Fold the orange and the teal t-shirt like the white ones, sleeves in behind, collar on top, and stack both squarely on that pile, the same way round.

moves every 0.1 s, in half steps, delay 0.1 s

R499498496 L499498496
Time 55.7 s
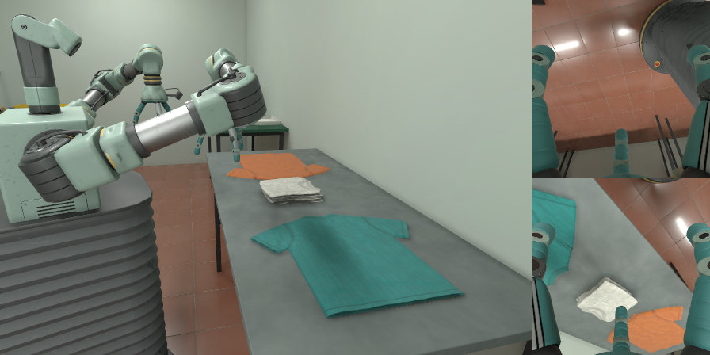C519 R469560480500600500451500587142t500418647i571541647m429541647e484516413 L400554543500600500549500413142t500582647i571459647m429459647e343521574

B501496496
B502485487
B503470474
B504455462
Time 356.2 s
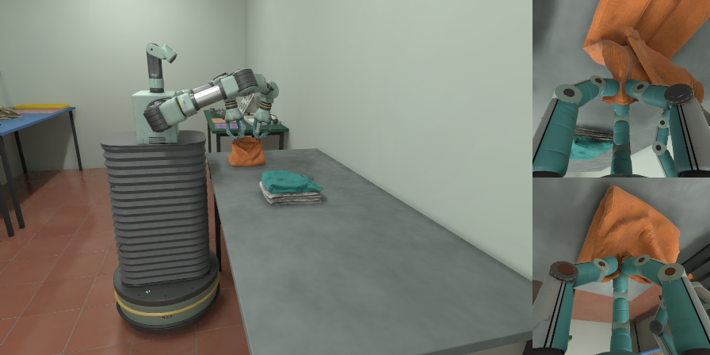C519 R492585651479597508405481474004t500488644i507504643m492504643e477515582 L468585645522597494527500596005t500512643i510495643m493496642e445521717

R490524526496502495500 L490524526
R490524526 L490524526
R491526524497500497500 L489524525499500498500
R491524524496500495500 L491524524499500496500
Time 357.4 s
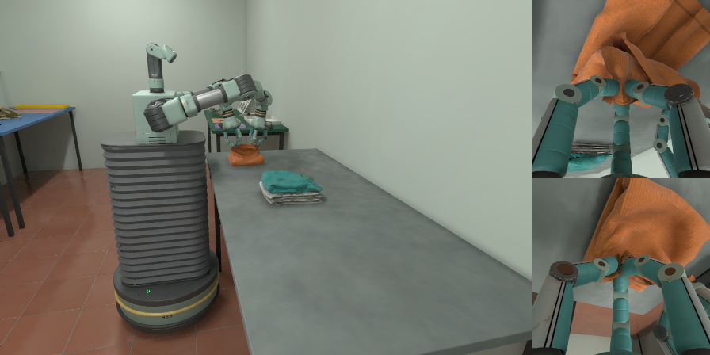C519 R488597664484599502404485476003t500488644i507504643m492504643e476521598 L464597657527596494526499596005t500512643i510495643m493496642e440529729

R493518517499500496500 L491518518499500498500
R492518515499500496500 L493520517
R493518517 L492520515499500498500
R492520515 L494520514501500497500
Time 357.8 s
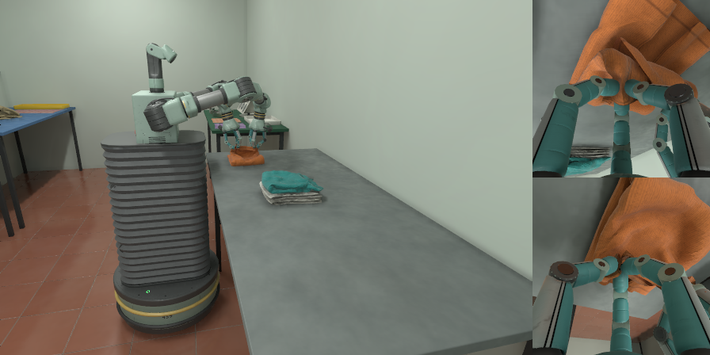C519 R487600667486599501404486476003t500488644i507504643m492504643e475523601 L463600661528596493526499597005t500512643i510495643m493496642e438531733

R492520515499500498500 L494518514501500496500
R494520513497500499500 L494518514
R494518513497500497500 L495516512
L494512508
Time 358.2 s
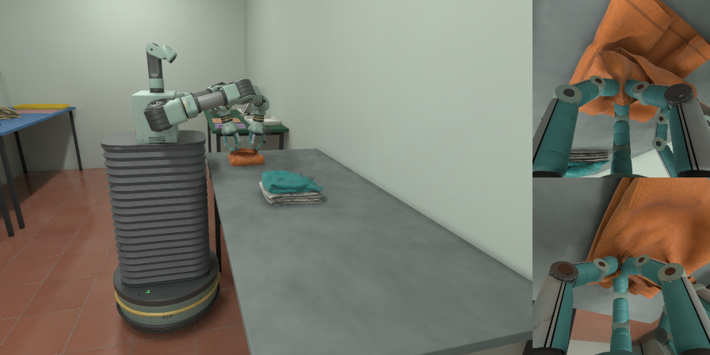C519 R486604670487599500404487476003t500488644i507504643m492504643e474525605 L463604664529595493526499597005t500512643i510495643m493497642e437534735

hold
hold
L499498496
hold
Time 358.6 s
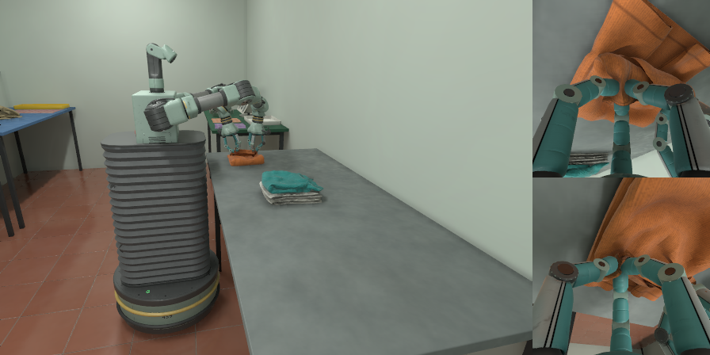C519 R486606671488599499404488476003t500488644i507504643m492504643e474526607 L462606665530595493526499597005t500512643i510495643m493497642e436536736

hold
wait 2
L498498494
hold
hold
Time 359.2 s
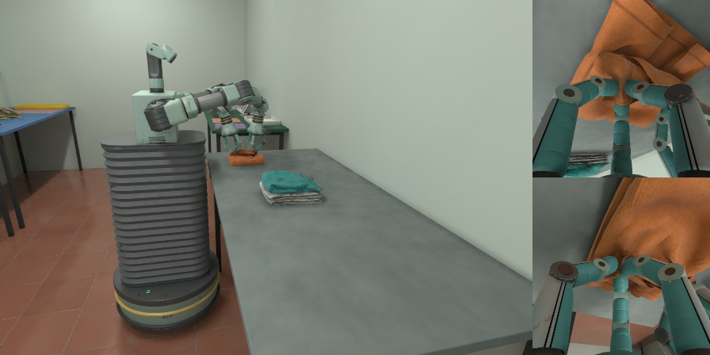C519 R486606671488599499404488476003t500488644i507504643m492504643e474526607 L462606665530595493526499597005t500512643i510495643m493496642e436536736

hold
hold
hold
hold
hold
hold
hold
L499496498
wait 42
R497502499 L497500499
R498504501 L496504501
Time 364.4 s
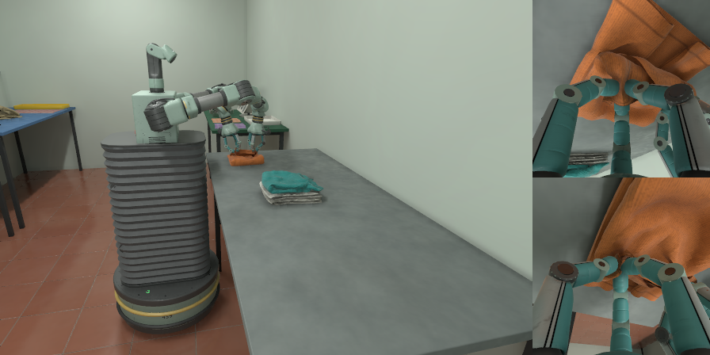C519 R486606671488599499404488476003t500488644i507504643m492504643e474526607 L463606664530595493526499597005t500512643i510495643m492497642e437536736

R497506503 L497506503
R497506503 L496508506
R497506503 L497506505
R498506501 L495506504
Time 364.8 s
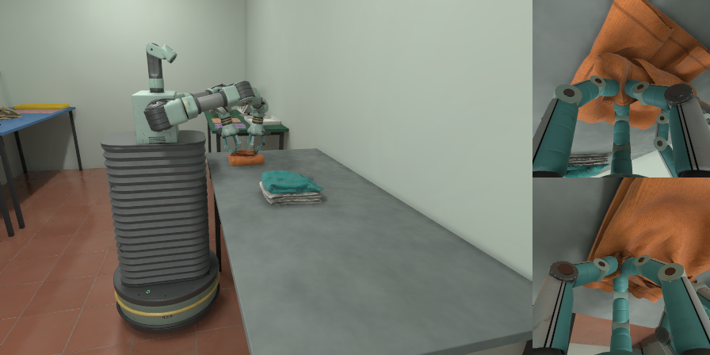C519 R486607672488599499404488476003t500488644i507504643m492504643e474527608 L462607665530595493526499597005t500512643i510495643m492497642e436537737

R498506501497500499500 L497506503
R498506501 L497506503
R497506503 L497508503
R497506503 L497506503
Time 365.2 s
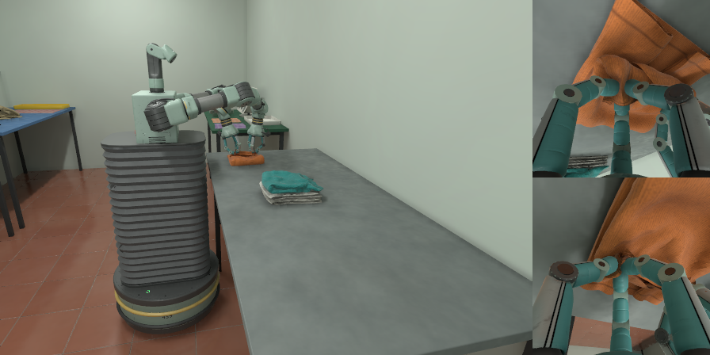C519 R486609672488599498404488476003t500488644i507504643m492504643e473528609 L462609666530595493526499597005t500512643i510495643m492497642e435538738

R497508503 L495508504
R496506501 L497506503
L497504503
R497500499
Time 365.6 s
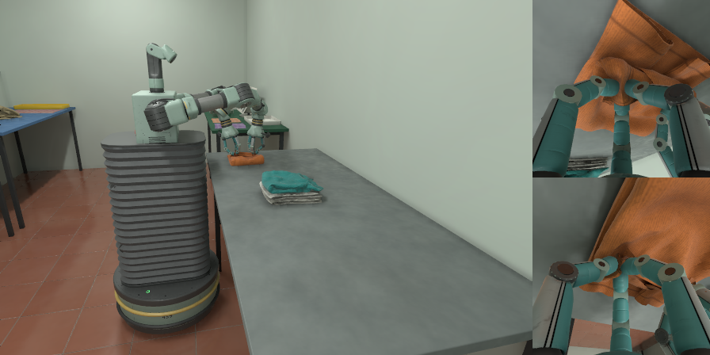C519 R486610673488599497404488476003t500488644i507504643m492504643e473529610 L462610667530595493526499597005t500512643i510495643m492497642e435539738

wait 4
R497498499
R498498501m523488482 L497498497
R499498503t500519489i478488483
Rt500517490i480489485m520489485 L495496497t500483491i478512485m520510486
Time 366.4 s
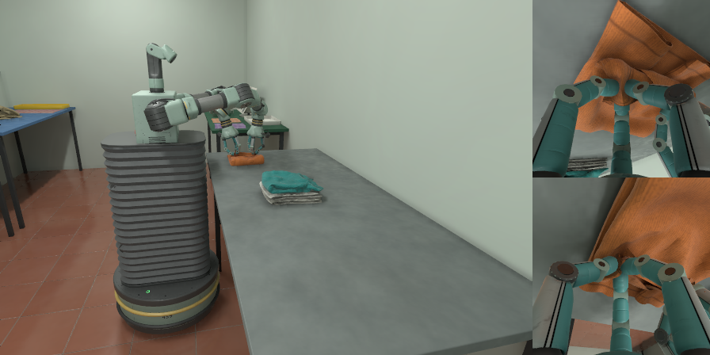C519 R486610673488599497404488476003t500488644i507504643m492504643e473530610 L462610667530595493526499597005t500512643i510495643m492497642e435539739

R501496502t500514493i484491489m516491489 Lt500486492i481510487m517509488
Rt500512494i486492491m514492491 L496496499t500487493i482509489m516508490
R500494500t500508496i491495494m510495494 L496496499t500491496i487507493m511505494
R500496500t500499500i502501500m499501500 L496496499t500501501i499500500m499498501
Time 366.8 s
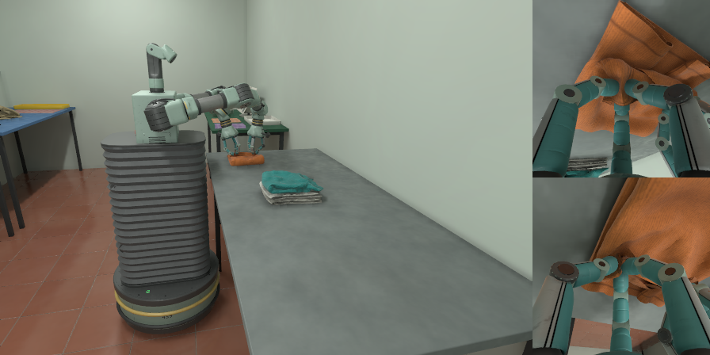C519 R486610674488599498404488476004t500488644i507504643m492504643e473530611 L461610667530595493526499597005t500512644i510495643m492496642e435539739

R500494500t500493502i509506503m492505503 L496494499t500508503i508495503m491494504
Rt500491502i511506503m490506503 L495494497t500509502i509494503m489493504
R499494498t500489502i513508503m487507503 L496494499t500512502i512493503m487492503
R501494497t500495501i507504502m493504502 L493494498t500505500i506497501m494496501
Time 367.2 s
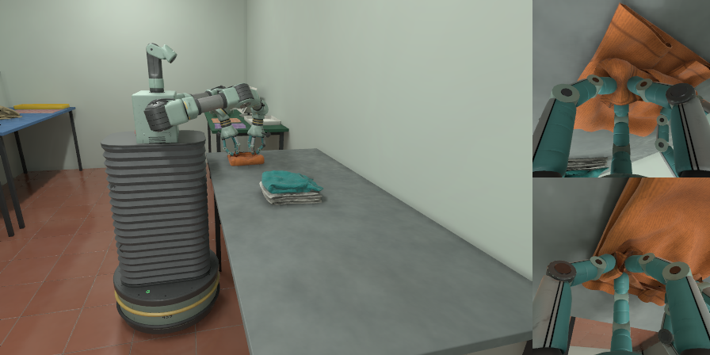C519 R486610675488599497404488476017t500482646i514508645m487508645e472530612 L461610668530595493526499597018t500518646i515492645m486492646e434539739

R501494497t500495501i505503501m495503501 L494494500t500505500i505497500m495497500
R501494497t500496500i503502500m497502500 L494494500
R499494498t500496500i504502500m496502500 L496494499t500505500i504497500m496497500
R499492498 L496492499
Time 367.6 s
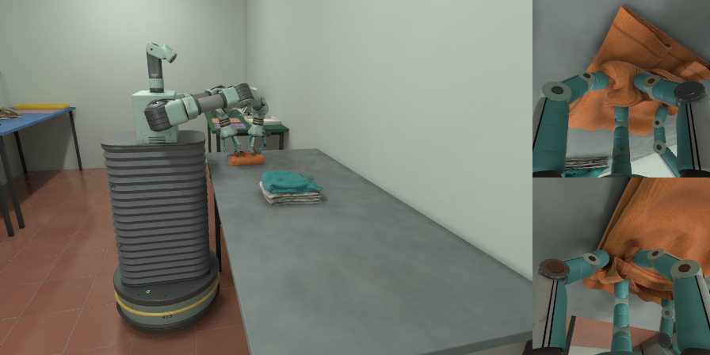C519 R487609675488599497404488476034t500475647i522513647m479512647e472530612 L460609668530595493526499597035t500526647i522488646m478488647e434538739

R501492497 L496492499498500501500t500503500i503498500m497498500
R501490497503500501500 L494490502496500501500t500502500i502499500m498499500
R501488497504500501500 L494490502494500502500e484498516
R501486496 L494488502494500502500t500501500i502499500m498499500
